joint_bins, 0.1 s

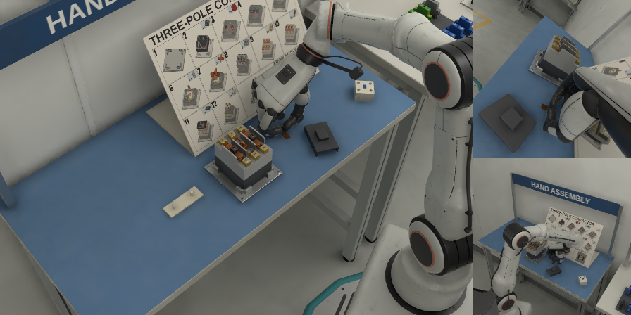R joints 39 12 109 15 84 -140, 487 -180 6, 0 0 -100, 51 86 0, 0, tips 25 51 155, 26 79 157, 9 62 97, -14 57 87, -30 57 78. Torso joints 337. Base. Camera 148 713 1115, 28 -55 -79, -89 -45 0

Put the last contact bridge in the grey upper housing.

128 128 128 128 128 128 0 128 129 128 128 127 127 128 128 127 127 128 127 128 128 127 128 128 128 128
